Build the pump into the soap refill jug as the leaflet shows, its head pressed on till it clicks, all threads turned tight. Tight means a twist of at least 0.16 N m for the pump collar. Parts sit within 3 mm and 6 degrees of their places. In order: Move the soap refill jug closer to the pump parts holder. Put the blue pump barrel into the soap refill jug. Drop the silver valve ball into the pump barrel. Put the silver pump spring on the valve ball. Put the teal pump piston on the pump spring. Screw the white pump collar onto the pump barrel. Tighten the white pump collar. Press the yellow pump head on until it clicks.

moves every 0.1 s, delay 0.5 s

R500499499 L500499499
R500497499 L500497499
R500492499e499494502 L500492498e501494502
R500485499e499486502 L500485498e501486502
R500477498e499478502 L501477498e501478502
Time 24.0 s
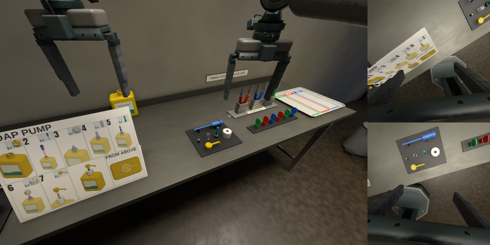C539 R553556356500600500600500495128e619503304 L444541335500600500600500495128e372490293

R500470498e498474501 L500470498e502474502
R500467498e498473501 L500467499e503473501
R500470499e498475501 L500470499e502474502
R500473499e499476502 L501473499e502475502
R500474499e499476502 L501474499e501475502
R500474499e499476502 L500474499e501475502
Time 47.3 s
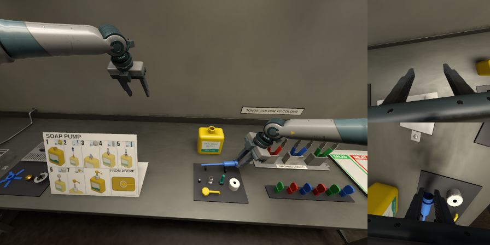C539 R569649355470595506506508401026e643548296 L446576403502591542600500494075e382510317

R500468503512481492500
R499468504512482493500
R498469504511482493500
R498469505511482493500
R497469506512482492500
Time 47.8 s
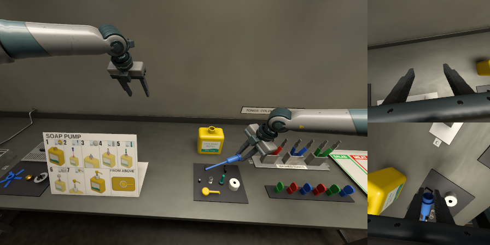C539 R569635356479596515534522409026e644541293 L446576403502591542600500494075e382510317

R497469507512482492500
R496469508512482492500e498485497
R495470509511482493500
R495470509512482493500
R494470510512482492500
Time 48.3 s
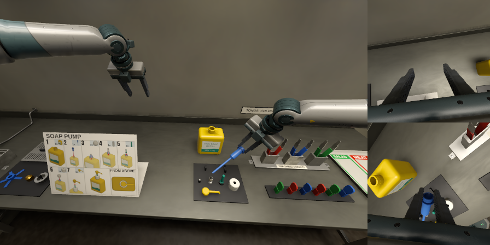C539 R569622358484595527561532427026e645534290 L446576403502591542600500494075e382510317

R494470511512482492500
R493470512512482492500
R492471513512482493500e498489498
R491471513512482493500
R491472513512482493500
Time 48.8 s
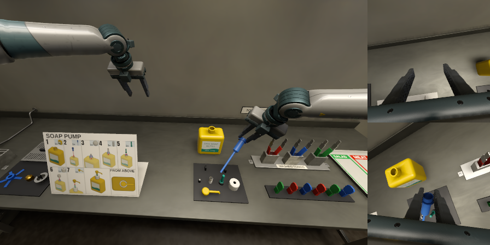C539 R568609362485591540581534453026e645528288 L446576403502591542600500494075e382510317

R490472514512482493500
R490472515512482492500
R489472516512482492500
R489473516512482492500
R488473517512482493500
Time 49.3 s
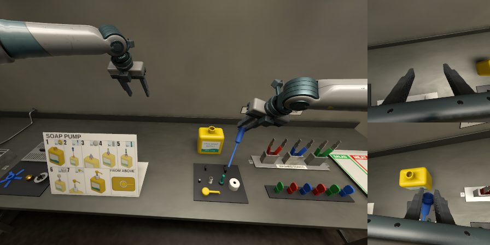C539 R565597368483584551594529483026e645523286 L446576403502591542600500494075e382510317

R488473517512482493500
R487473518512482493500e495492503
R488475516511484493500
R490479513510486494500
R493485508507490496500
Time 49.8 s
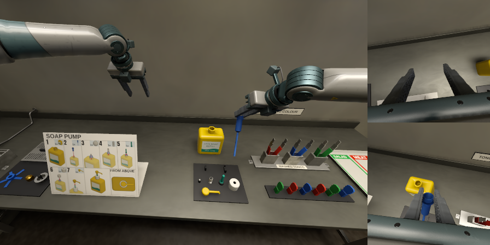C539 R560585375477577560597518514026e644521285 L446576403502591542600500494075e382510317

hold
hold
hold
hold
R491498504504498503500
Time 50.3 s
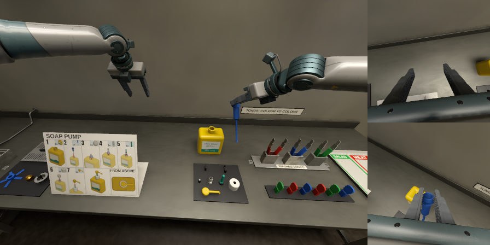C539 R555574382469569565591503541026e643518286 L446576403502591542600500494075e382510317

R483497510509496505500
R475495516514493508500
R471494518517491510500
R470494518518491511500
R471496517518491511500
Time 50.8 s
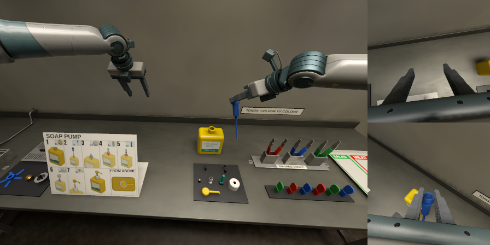C539 R555572384467567566589500545026e643518286 L446576403502591542600500494075e382510317

R476506513515493509500
R482518509511494506500
R489533504
R495544501503499502500
R498551499e499557504 Le502502502
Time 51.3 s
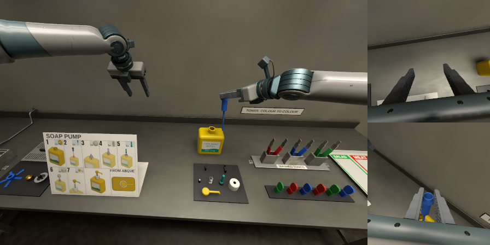C539 R544571392452547574584500554026e644527290 L446576403502591542600500494075e382510317

R500553499e499564500
R500549499e498563497
R500543499e497556495
R500533498e495544496
R500525498e496530497
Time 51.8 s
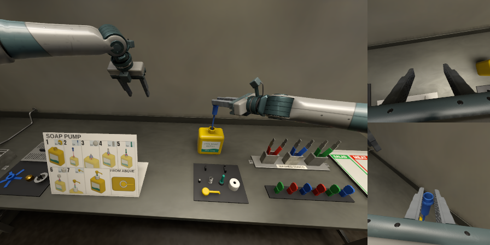C539 R538583395444535576580499560026e644546295 L446576403503591542600500494075e382510317

R500519499e496523498
R500517499e496520498
R499520499e495524497
R500524499e494529495
R500527499e493532494
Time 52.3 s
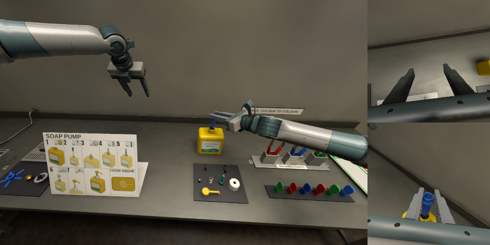C539 R538602395444534576580499559026e643571293 L446576403503591542600500494075e382510316

R500525499e492531494
R499519498e493525495
R499513498e495518496
R500507499e496510499
Re498504500
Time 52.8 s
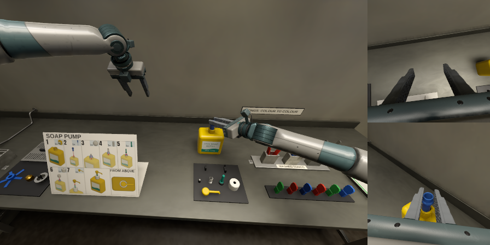C539 R538612395444534576580499559026e642581291 L446576403503591542600500494075e382510317

hold
hold
hold
R500501499500500500514
hold
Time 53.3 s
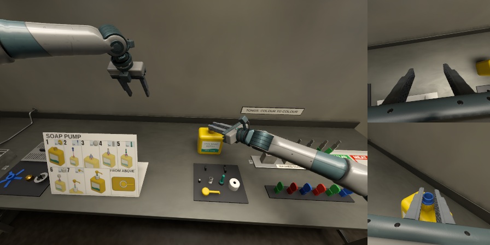C539 R538619395444534576580499559026e640591289 L446576403503591542600500494075e382510317

hold
hold
R499493497
R499485496
R497482491497501498500
R493485483491503496500
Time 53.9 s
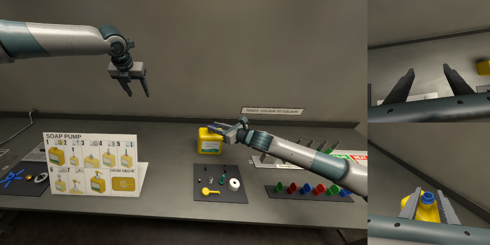C539 R538619395444534576580499559040e640592288 L446577403502591542600500494075e382510317

R489492473485506494500
R486500465482507493500
R486506461481508492500
R486511460480508492500
R487515460480508492500
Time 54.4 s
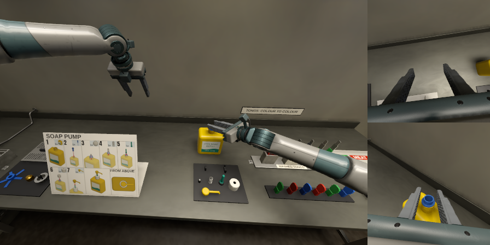C539 R537615394445536576581499559040e640590289 L446576403502591542600500494075e382510317

R487517461479508492500
R488520462479508492500
R488522463479507492500
R488525463480507491500
R488527463480508491500
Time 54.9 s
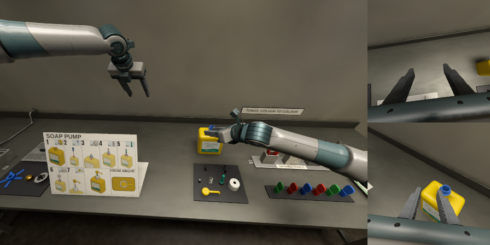C539 R532617379458560568587506548040e637583296 L446577403502591542600500494075e382510317

R489527463480508492500
R489528464480508492500
R490528464480508492500
R490528465480508492500
R491530467479508492500
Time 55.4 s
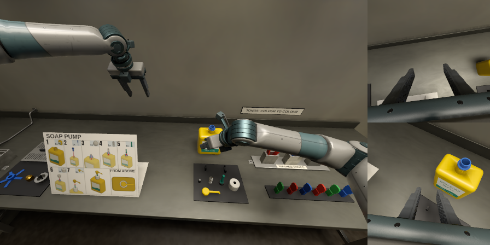C539 R526627363474583550593508536040e627581308 L446577403502591542600500494075e382510317

R493532471479508492500
R495531478481507493500
R497528484485506494500
R499521489489504496500
hold
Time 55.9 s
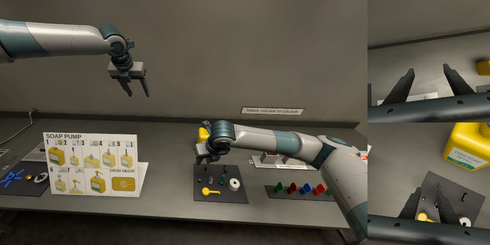C539 R521639348489596525597505522040e613584317 L446577403502591542600500494075e382510317

R501503497498501499500
hold
R500499499
hold
hold
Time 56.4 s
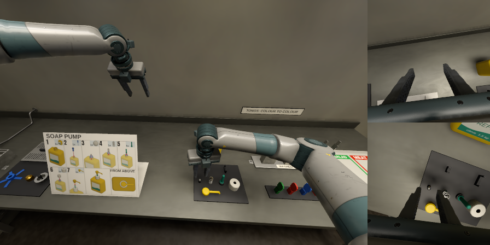C539 R520652340499600501599501512040e603590321 L446577403503591542600500494075e382510316

hold
hold
R501499500
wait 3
R501505499
R501511499
R501519499
R500523499
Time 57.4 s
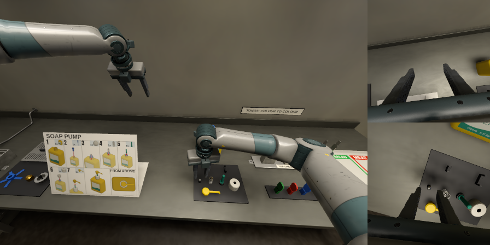C539 R520652340500600500599500511040e602590321 L446577403503591542600500494075e382510316

R501522499
R500518499
R500510499
hold
hold
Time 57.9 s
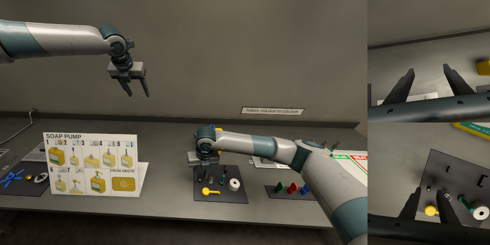C539 R520656340500600500599500511040e602592320 L446577403503591542600500494075e382510317

hold
R501499499500500500469
hold
hold
hold
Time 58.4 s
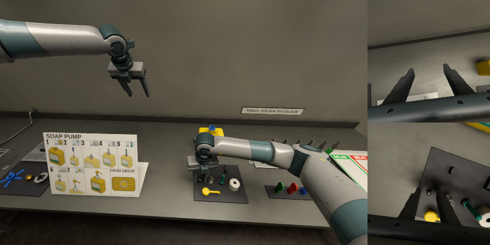C539 R520663340500600500599500511040e602595319 L446577403503591542600500494075e382510316

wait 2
R500498499
R500491499
R500481499
R501467501
R503456504
R505447512
R509445521
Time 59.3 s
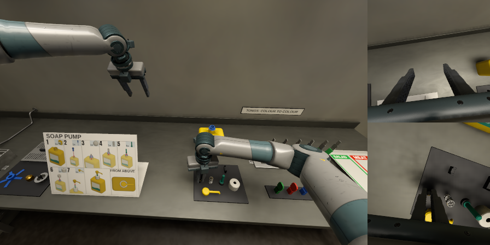C539 R520662340500600500599500511012e602595319 L446577403503591542600500494075e382510316

R512446531
R515450538
R516452542e502461509
R516454544e500457509
R517455546e498459508
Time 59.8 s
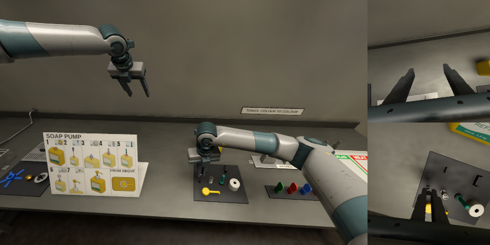C539 R520648342500600500599500511012e603588322 L446577403503591542600500494075e382510317

R517458547
R519464550
R520471553
R520480555
R519488552
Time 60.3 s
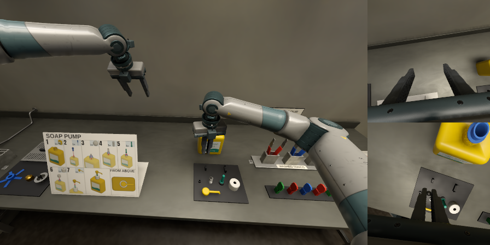C539 R526626358500600500599500511012e604570326 L446576403503591542600500494075e382510316

R516494542
R512498530
R507499516
hold
R501499501
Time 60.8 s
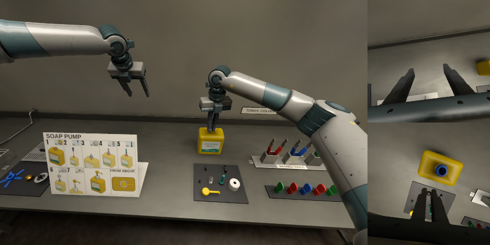C539 R534612381500600499599501511012e600559329 L446577403503591542600500494075e382510316

hold
hold
R500505499
R500510498
R500515498
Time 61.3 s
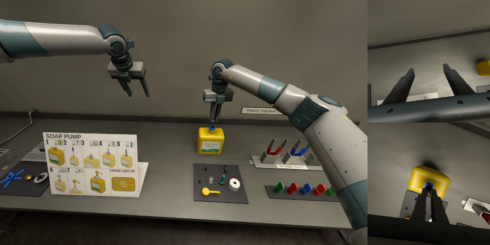C539 R539611393500600499599500511012e596556330 L446577403503591542600500494075e382510316

R501517498
R501516498
R500513499
R500507499
hold
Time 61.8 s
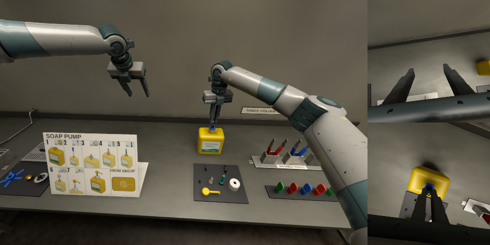C539 R539613393500600500599500511012e596557330 L446577403503591542600500494075e382510316

hold
hold
hold
hold
hold
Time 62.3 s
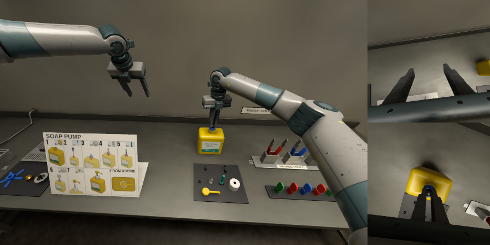C539 R539619393500600500599500511012e596560330 L446577403503591542600500494075e382510316

R501499498
hold
hold
hold
R500499498500500500531
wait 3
R500496497
R500489493
R499487482
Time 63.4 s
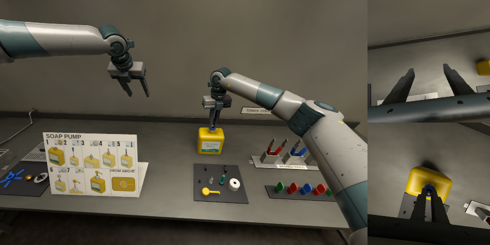C539 R539619393500600500599500511026e596561330 L446577403503591542600500494075e382510316

R498490466
R497498452
R496506443
R496515440
R495522440
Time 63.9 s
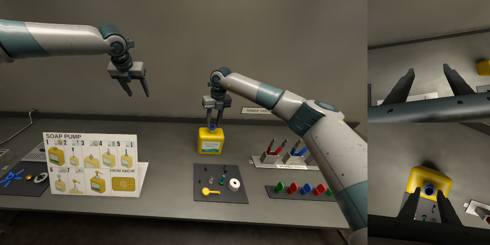C539 R539618392500600500599500511043e597560330 L446577403503591542600500494075e382510316

R495528443
R495533445
R496537448
R495539448
R496540453
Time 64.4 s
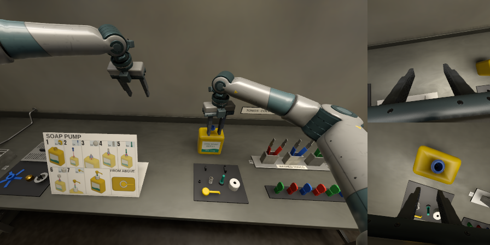C539 R537618374500600501599500511043e607562325 L446576403503591542600500494075e382510316

R496542461
R498539472
R499532482
R500521490
hold
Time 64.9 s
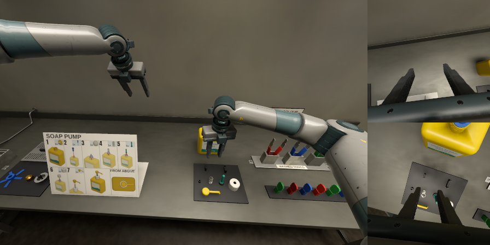C539 R535632350500600501599500511043e614572320 L446577403503591542600500494075e382510316

R500503498
hold
hold
hold
R500505499
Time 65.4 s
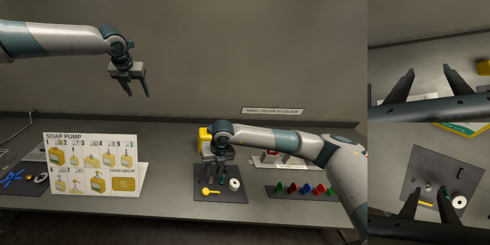C539 R533648339500600500599500511043e615583316 L446577403503591542600500494075e382510316

R500511499
R500519499
R500522500
R500521499
R501517499
R500511499
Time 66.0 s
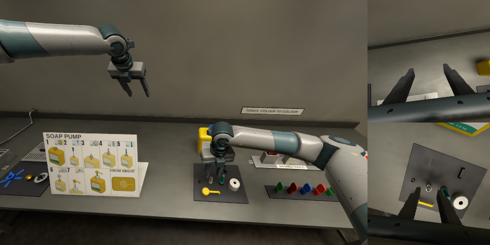C539 R533649339500600500599500511043e615583316 L446577403503591542600500494075e382510317

hold
hold
hold
R501499499501500500470
hold
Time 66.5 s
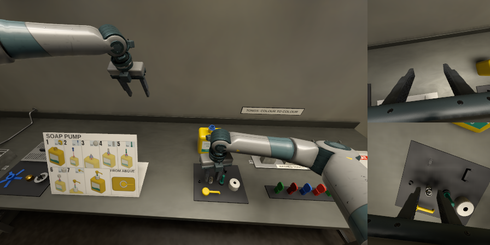C539 R533658339500600500599500511043e615588315 L446577403503591542600500494075e382510316

hold
hold
hold
hold
R500498499
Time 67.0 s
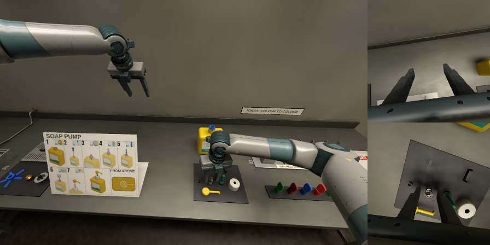C539 R533660339500600500599500511028e615589314 L446577403503591542600500494075e382510316

R500490499
R500480499
R500467501
R500456504
R501448511
R502444520
R504445531
R504448538
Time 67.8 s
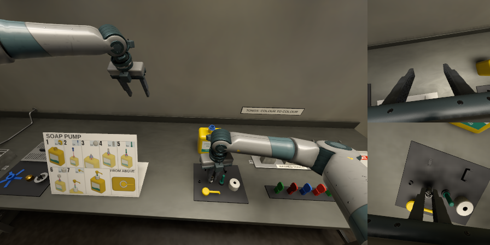C539 R533656339500600501599500511017e615587315 L446577403503591542600500494075e382510316

R504450542
R504451543
R505453545
R505457548
R505463552
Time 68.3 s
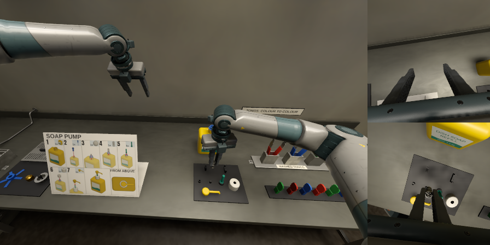C539 R534633347500600500599500511017e615575319 L446577403503591542600500494075e382510317

R506470555
R506479556
R506487554
R505494544
R504497532
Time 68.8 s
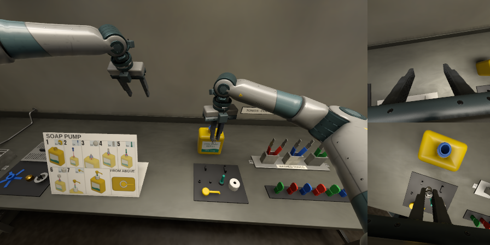C539 R536613367500600500599500511017e609562324 L446577403502591542600500494075e382510316

R503499517
R502500507
hold
hold
hold
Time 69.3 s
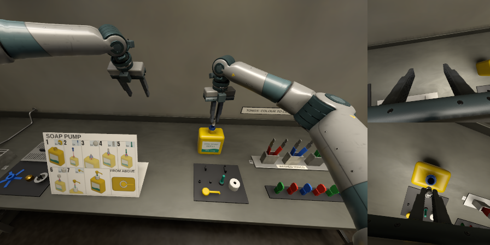C539 R539606390500600499599500511017e598554329 L446577403503591542600500494075e382510316

hold
R500506498
R500512498
R500516498
R500516498
R500514499
R501512499
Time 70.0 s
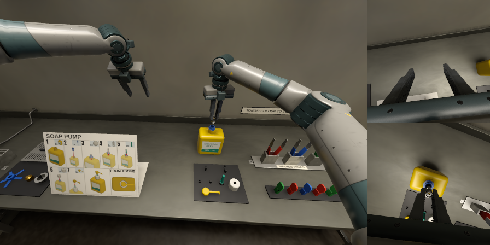C539 R539606393500600501599500511017e596554330 L446577403503591542600500494075e382510316

R501512499
R501511498
R501507498
R500503499
R500500499
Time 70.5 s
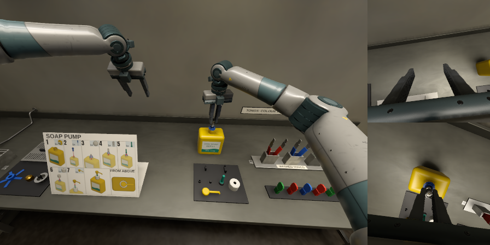C539 R539613393500600500599500511017e596557330 L446577403503591542600500494075e382510316

hold
hold
R501499499500500500523
hold
hold
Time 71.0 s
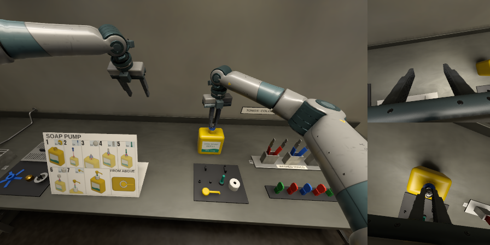C539 R539617393500600501599500511017e597559330 L446577403503591542600500494075e382510316

R500499498
R500496496
R501491491
R504490480
R506493466
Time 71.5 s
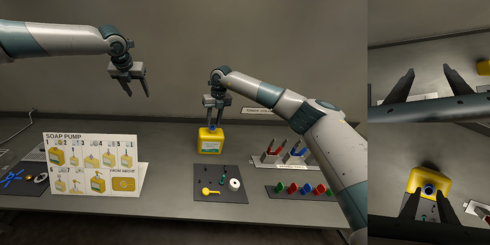C539 R539617393500600500599500511040e596559330 L446577403503591542600500494075e382510316

R509500453
R510506445
R510513441
R509518441
R509524442
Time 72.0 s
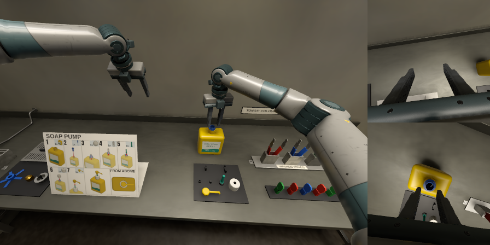C539 R540615389500600501599500511040e599559329 L446577403503591542600500494075e382510316

R509528444
R509531445
R508533447
R507535452
R506538460
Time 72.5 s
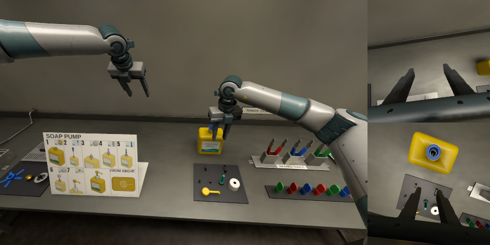C539 R543619366500600502599500511040e613563322 L446576403503591542600500494075e382510316

R505536471
R502530482
R501520491
R500510496
hold
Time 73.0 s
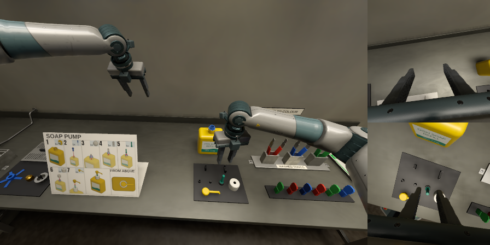C539 R546634344500600501599500511040e624572313 L446576403503591542600500494075e382510317

hold
hold
R500505498
R500511499
R500519499
